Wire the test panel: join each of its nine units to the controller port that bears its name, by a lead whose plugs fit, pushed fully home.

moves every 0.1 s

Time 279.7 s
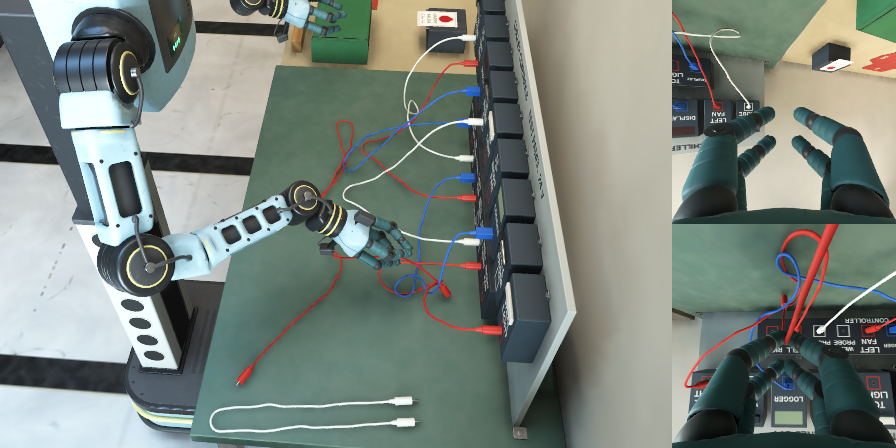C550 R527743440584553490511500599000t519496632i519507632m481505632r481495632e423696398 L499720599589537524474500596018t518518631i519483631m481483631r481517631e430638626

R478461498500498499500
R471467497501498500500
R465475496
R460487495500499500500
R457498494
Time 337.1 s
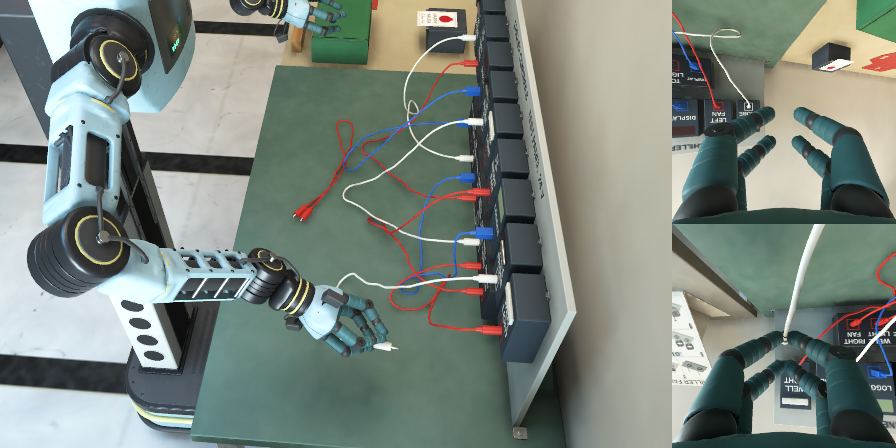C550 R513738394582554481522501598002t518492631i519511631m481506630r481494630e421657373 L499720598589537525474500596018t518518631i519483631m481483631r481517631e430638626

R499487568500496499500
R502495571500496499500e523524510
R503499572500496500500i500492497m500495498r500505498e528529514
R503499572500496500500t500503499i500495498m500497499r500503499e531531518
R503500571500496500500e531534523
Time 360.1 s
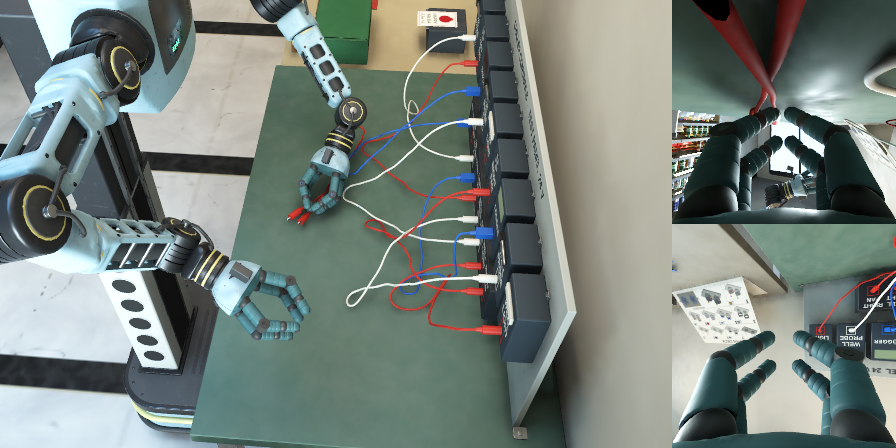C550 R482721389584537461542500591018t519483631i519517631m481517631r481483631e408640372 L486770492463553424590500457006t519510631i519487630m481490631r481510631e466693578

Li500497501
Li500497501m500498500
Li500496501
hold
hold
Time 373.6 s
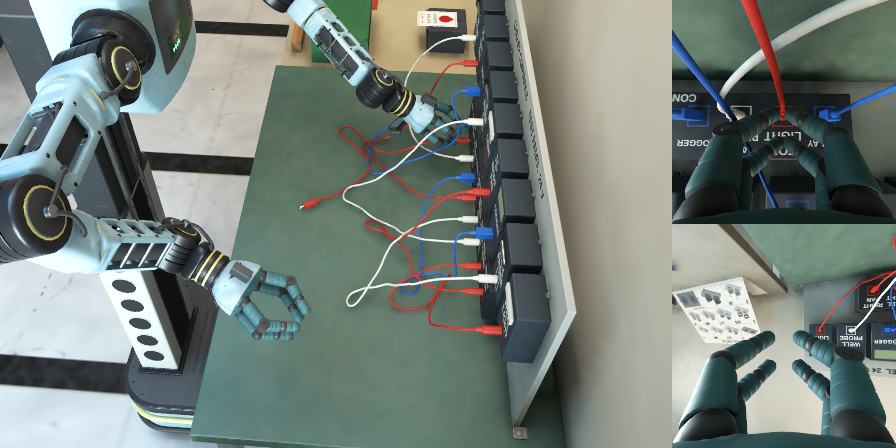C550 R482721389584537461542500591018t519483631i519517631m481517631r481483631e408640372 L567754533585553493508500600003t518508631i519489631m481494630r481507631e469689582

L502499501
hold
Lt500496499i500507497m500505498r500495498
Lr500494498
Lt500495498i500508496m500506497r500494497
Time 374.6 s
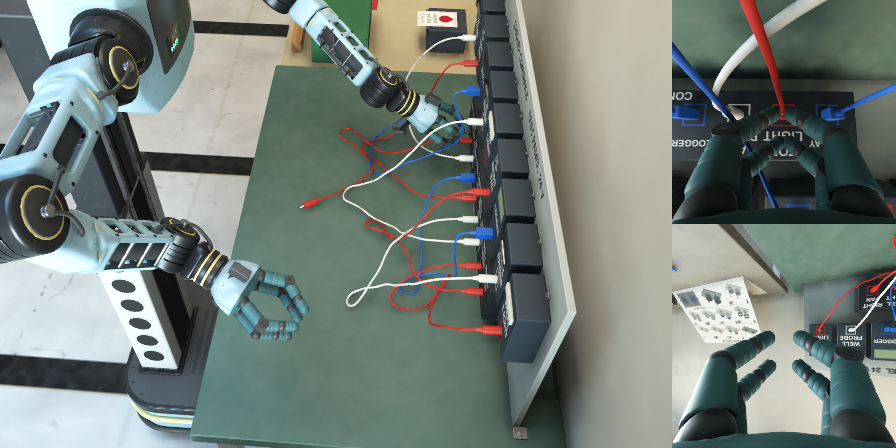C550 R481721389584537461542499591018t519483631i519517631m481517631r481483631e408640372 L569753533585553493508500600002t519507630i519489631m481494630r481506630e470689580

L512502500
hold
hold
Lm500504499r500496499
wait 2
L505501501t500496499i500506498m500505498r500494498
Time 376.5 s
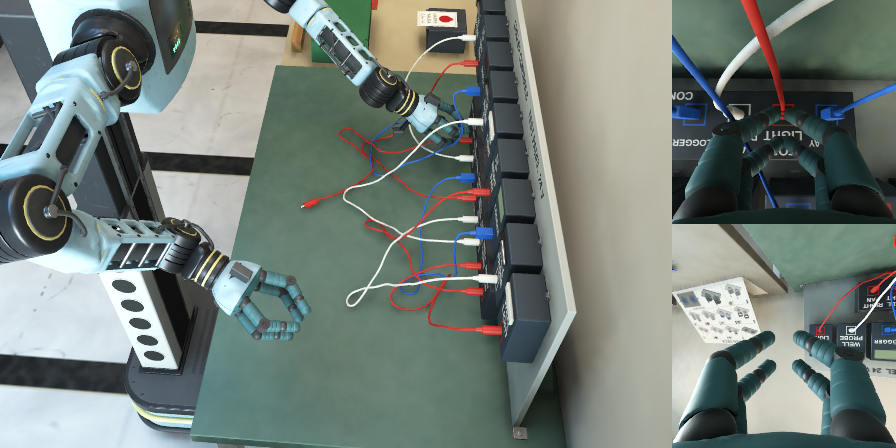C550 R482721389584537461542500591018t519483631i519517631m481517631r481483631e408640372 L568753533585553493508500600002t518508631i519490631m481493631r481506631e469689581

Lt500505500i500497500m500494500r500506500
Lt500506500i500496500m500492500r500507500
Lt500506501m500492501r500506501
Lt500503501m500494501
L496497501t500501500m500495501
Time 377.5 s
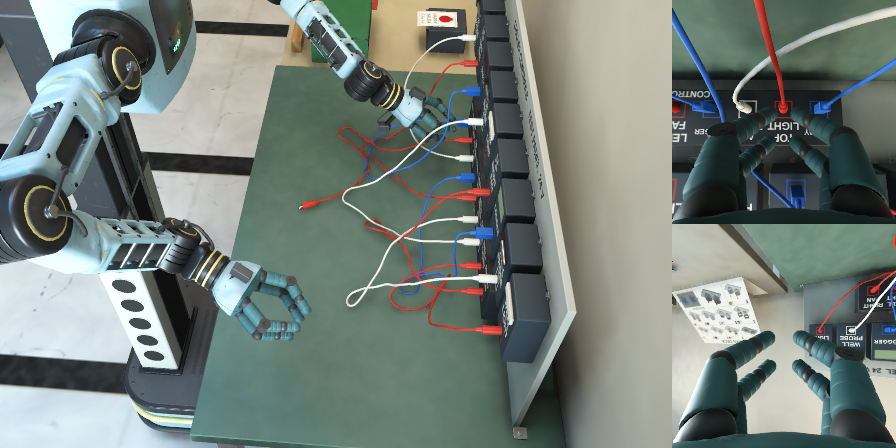C550 R482721389584537461542499591018t519483631i519517631m481517631r481483631e408640372 L558749534584553492509500600012t519514631i519486631m481483632r481514631e464688590

L432492507e471495535
L428494507e469494533
L429492506500503500500e469491532
L434488506500507500500e471485532
L446487504500515500500e476477533
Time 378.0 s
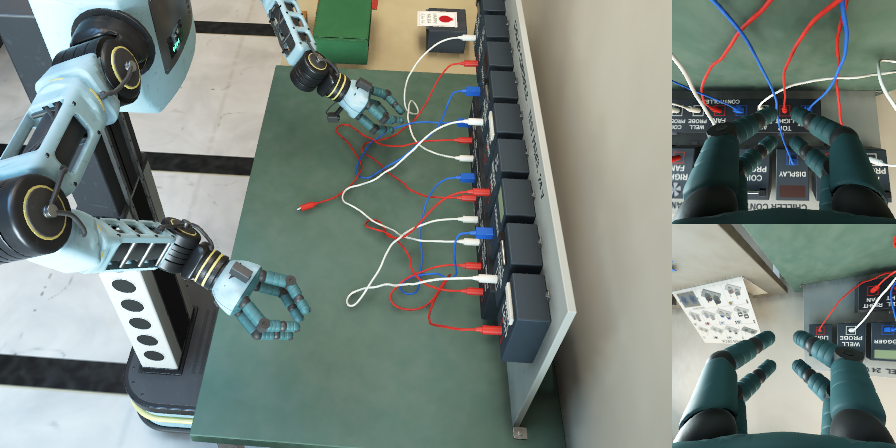C550 R482721389584537461542500591018t519483631i519517631m481517631r481483631e408640372 L528746537584553490513500599012t519514631i519486631m481485631r481514631e451685605

L464490503500524500500
L479495501499531499500
L486500500499535500500
L488502500500536500500
L488503500500536500500
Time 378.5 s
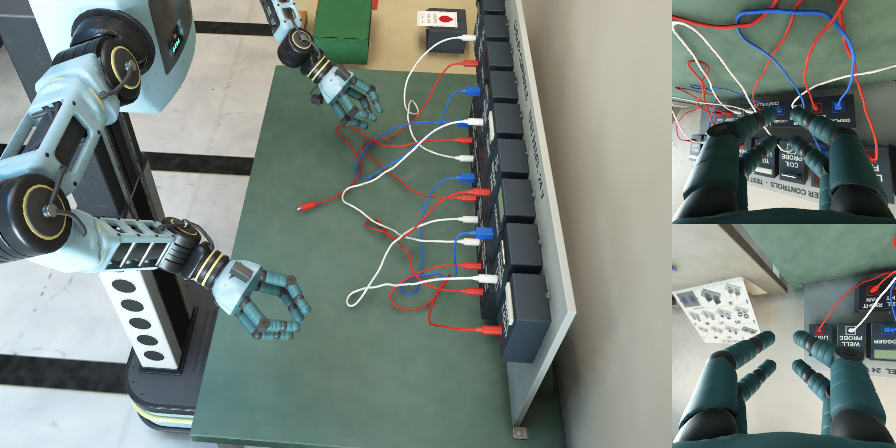C550 R482721389584537461542500591018t519483631i519517631m481517631r481483631e408640372 L517743536572553455553500585012t519514631i519485631m481485631r481514631e445673616

L487503500500537500500m500501500
L486504500500537500500
L486505502501537501500
L487505503501536501500
L488504502500536500500
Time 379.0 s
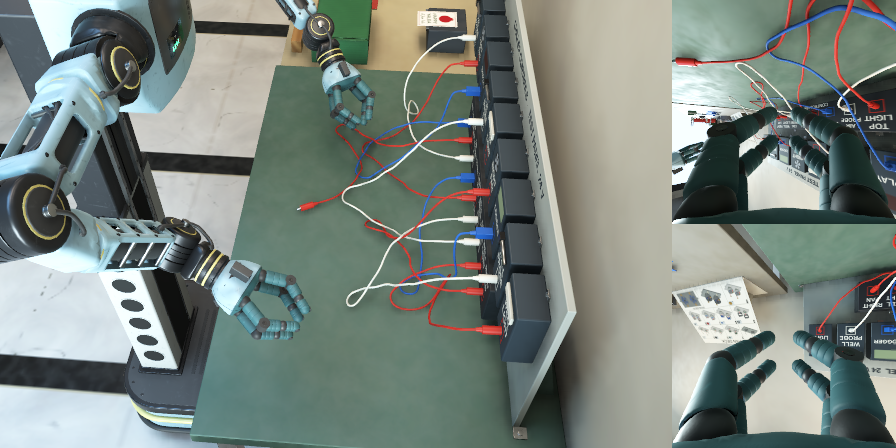C550 R482721389584537461542500591018t519483631i519517631m481517631r481483631e408640372 L511745535538553424589500545012t519514631i519485631m481486631r481514631e440674617

L488503499499536500500
L488503499499536500500
L487502498500536500500
L486503498500536500500
L484503498501536500500
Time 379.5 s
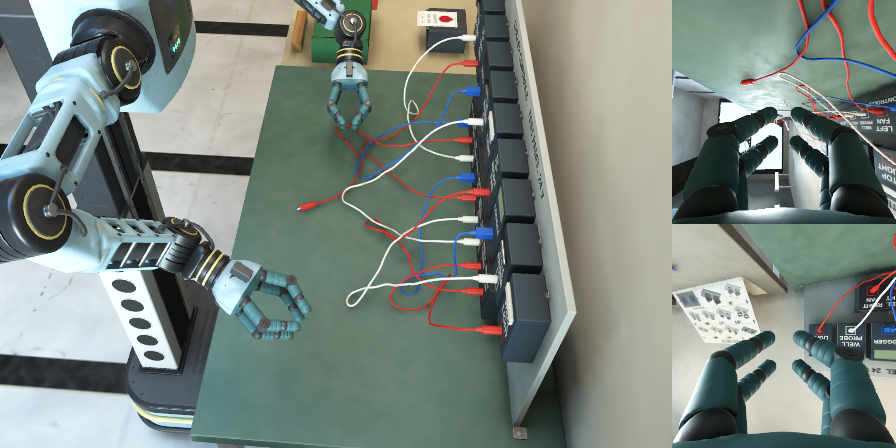C550 R482721389584537461542500591018t519483631i519517631m481517631r481483631e408640372 L505747535494553415600500492012t519514631i519485631m481486631r481514631e448680610

L481504498501535500500
L477504497501535500500
L474504497500532500500
L473504497500529500500
L475504497500524500500
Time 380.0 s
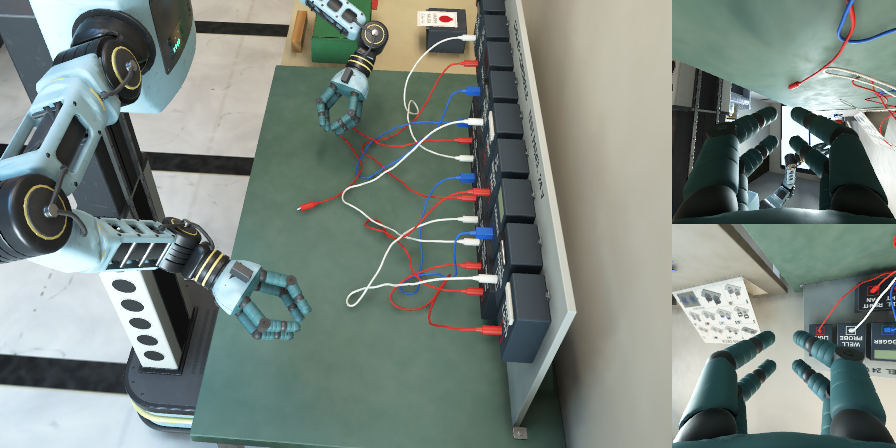C550 R482721389584537461542500591018t519483631i519517631m481517631r481483631e408640372 L495749534454553428584499446012t519514631i519485631m481486631r481514631e458684601

L479503498501518500500
L486502498501512500500
L492501499
L497500500500503500500
hold
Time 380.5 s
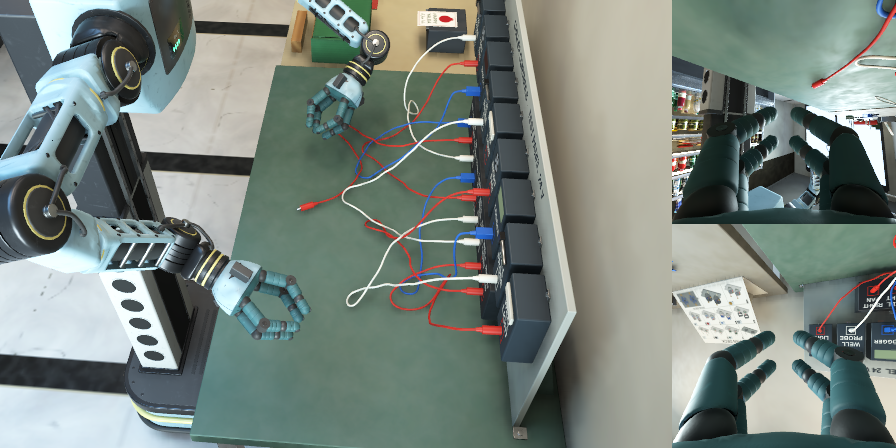C550 R482721389584537461542500591018t519483631i519517631m481517631r481483631e408640372 L489750533442553438573500432012t519514631i519485631m481486631r481514631e460685599

hold
hold
B500500496
B500500483
B500501465
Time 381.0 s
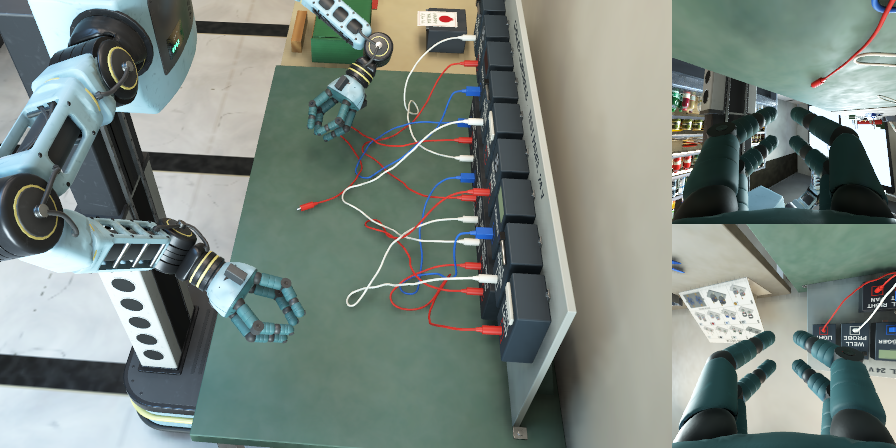C550 R478721386583537458545500589018t519483631i519517631m481517631r481483631e405640372 L490750531440553440571500429012t519514631i519485631m481486631r481514631e463685597

B500502450
B500502440
B500502436
B499501437
B499501445
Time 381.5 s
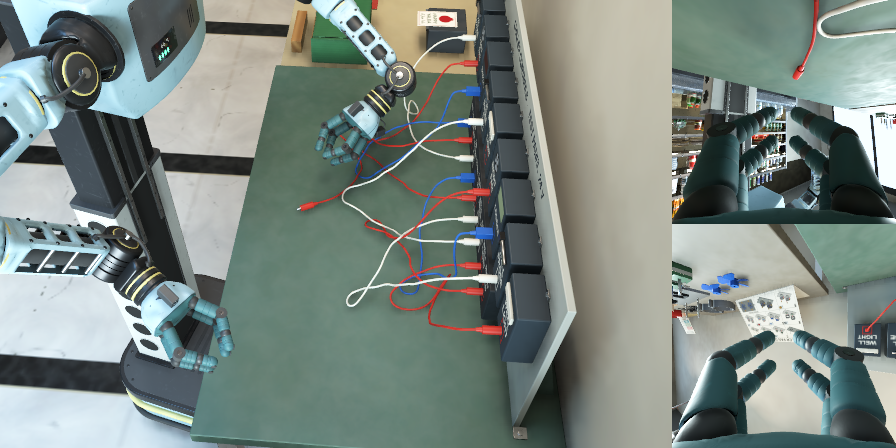C550 R450721373572537441564500577018t519483631i519517631m481517631r481483631e378640375 L494750511428553455553500415012t519514631i519485631m481486631r481514631e482685583

B500501458
B500501475
hold
hold
hold
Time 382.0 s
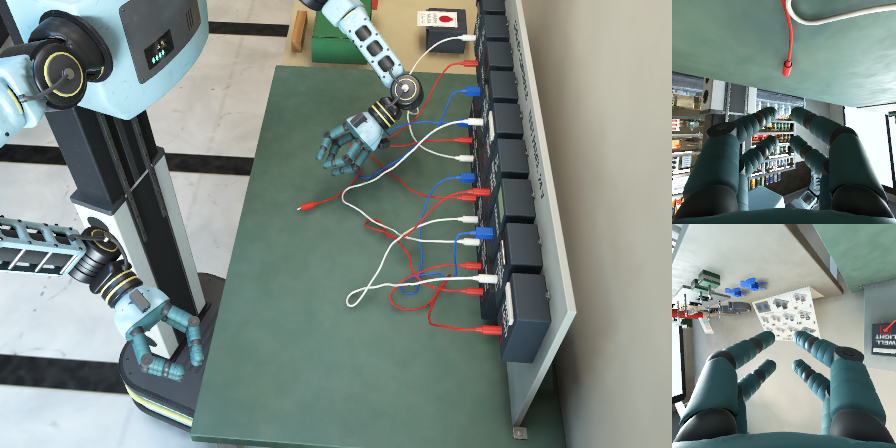C550 R442721371568537437568500573018t519483631i519517631m481517631r481483631e367640378 L495750505425553460547500412012t519514631i519485631m481486631r481514631e489685576

hold
hold
L493504496
L487509492
L484511490
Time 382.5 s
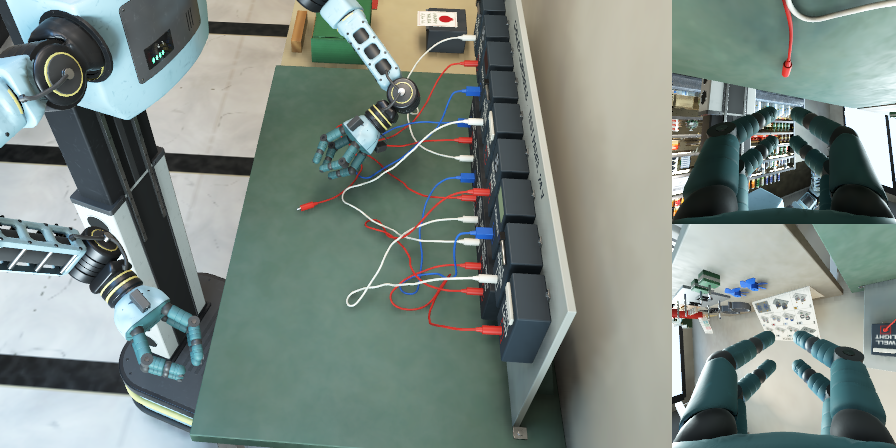C550 R442721371568537437568500573018t519483631i519517631m481517631r481483631e367640378 L492751504425553460547500412012t519514631i519485631m481486631r481514631e488685576

L485511492
L489507495
L493504498
hold
hold
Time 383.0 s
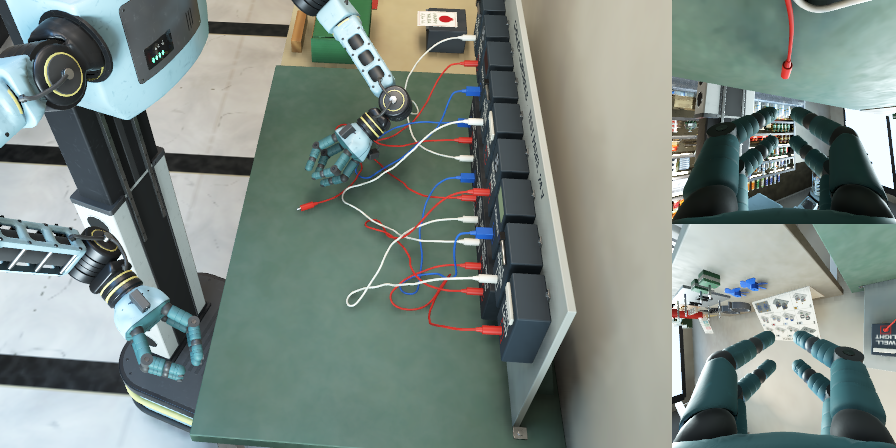C550 R442721370568537437568500573018t519483631i519517631m481517631r481483631e367640378 L489754502425553460547500412012t519514631i519485631m481486631r481514631e487687575

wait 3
L497508498500502500500
L494518496500504500500
L492526493500506500500
L491529493500507500500
L492528494
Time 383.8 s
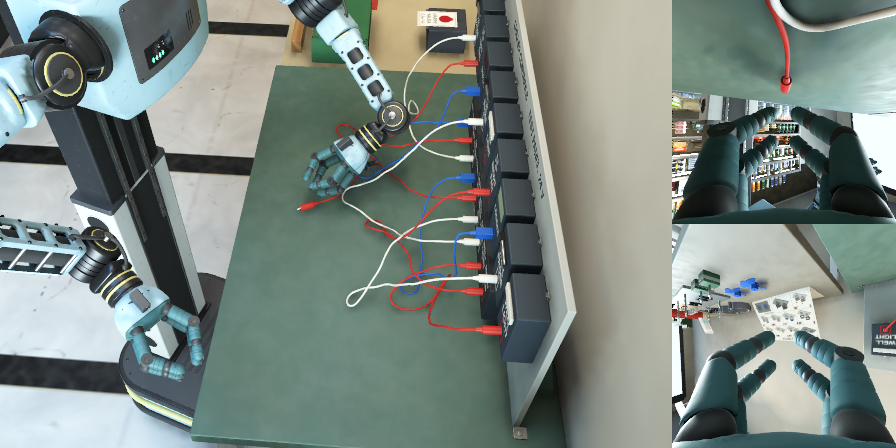C550 R442721371568537437568500573018t519483631i519517631m481517631r481483631e367640378 L487762500423552464542500409012t519514631i519485631m481486631r481514631e487691567

L494526496500504499500
L496520498
L497515500
L498509501
hold
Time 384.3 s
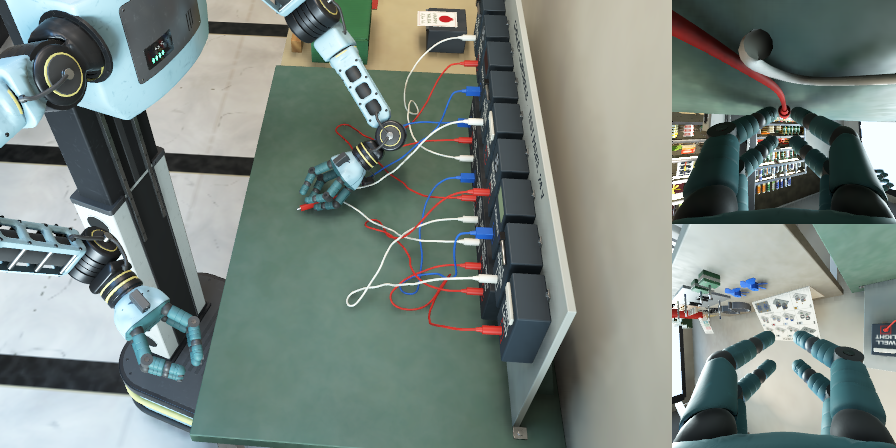C550 R442721370568537437569500573018t519483631i519517631m481517631r481483631e367640378 L485770499422553467539500408012t519514631i519485631m481486631r481514631e486694560

hold
hold
hold
hold
hold
L500501501t500496500i500504500m500506500r500495500
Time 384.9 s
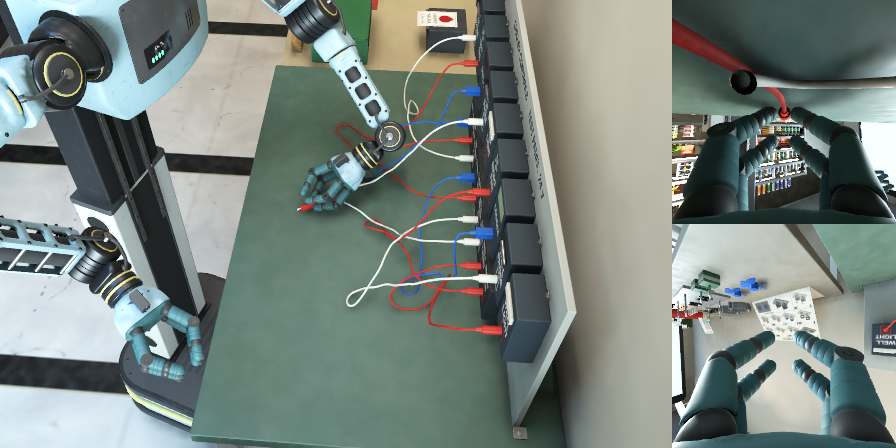C550 R442721370568537437568500573018t519483631i519517631m481517631r481483631e367640378 L485771498422553467539500408012t518514631i519485631m481486631r481514631e486694560

L500502501
Lt500495500r500495500
Lt500495500i500505500m500506500r500494500
L500501500t500495500i500506500m500505500r500495500
Lt500495500r500495500
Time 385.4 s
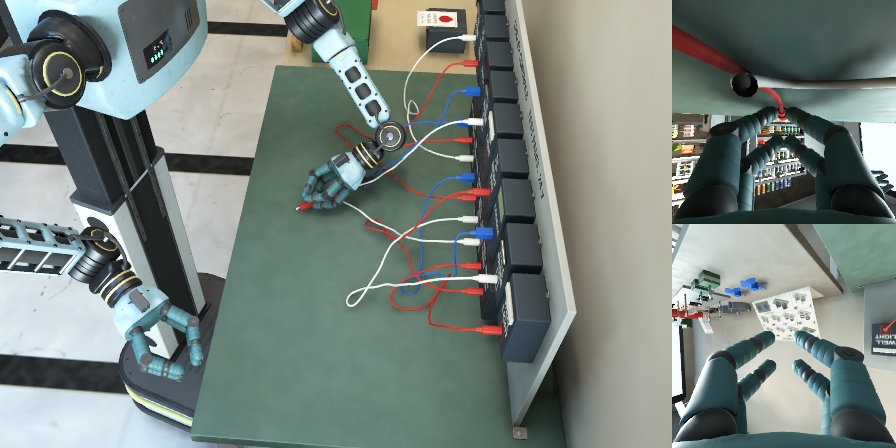C550 R442721371568537437568500573018t519483631i519517631m481517631r481483631e367640378 L485770499422553467539500408005t518508631i519486632m481493632r481507631e486694559

Lt500499500i500503499m500502499r500498499
Lt500497498i500508496m500507496r500493496
Lt500496497i500512495m500511495r500490495
Lm500510495
L499501501t500495498m500510496
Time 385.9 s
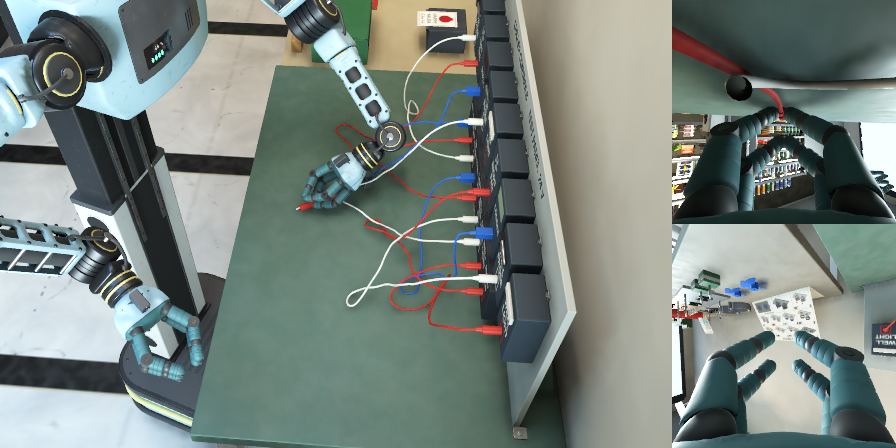C550 R442721370568537437568500573018t519483631i519517631m481517631r481483631e367640378 L485771498422553467539500408003t518506630i519487631m481494631r481506631e486694559

hold
L500500501500500500500
hold
hold
hold
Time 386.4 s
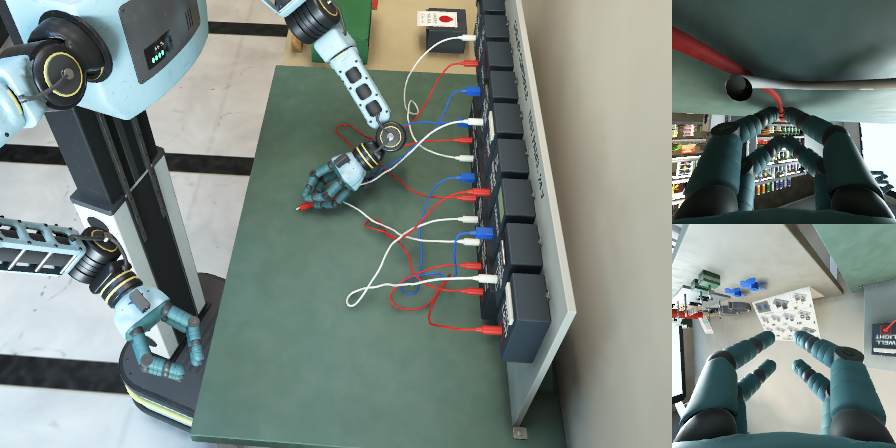C550 R442721370568537437568500573018t519483631i519517631m481517631r481483631e367640378 L485771498422553467539501408002t518507631i519488631m481495631r481506631e486694559

hold
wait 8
Lt500498499i500508497m500506497r500494497
Lt500503500i500502499m500498499r500502499
Lt500507501i500498500m500492500r500508500
Lt500507500i500497500m500491500r500508500
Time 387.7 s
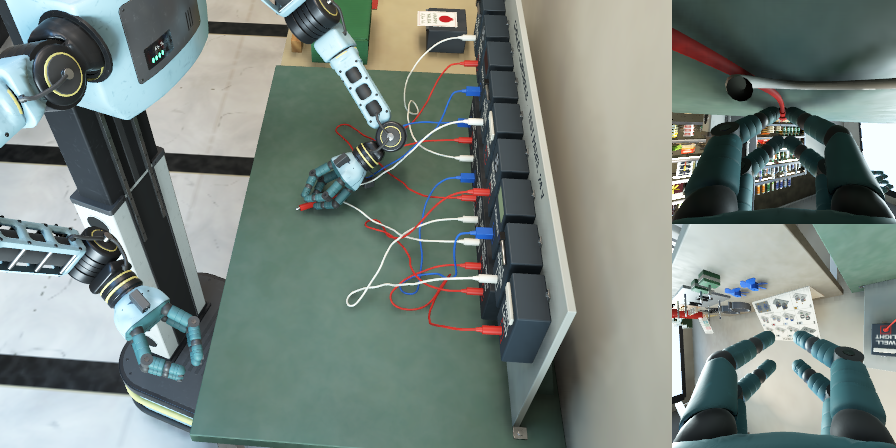C550 R442721370568537437568500573018t519483631i519517631m481517631r481483631e367640378 L485771498422553467539501408005t518510631i519488631m481492631r481508631e486694559

Lt500507500i500496500
hold
Lt500504500i500497500
hold
L498500501t500501500
